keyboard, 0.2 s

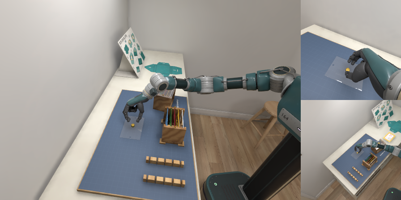R -48 572 585, -5 93 -37, -99 -1 11, 29, tips 15 25 124, 24 69 125, 6 69 125, -10 40 66, -21 39 60. Base. Camera 642, 4 61 79, 100 -6 0

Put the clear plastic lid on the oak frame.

> f11 x1
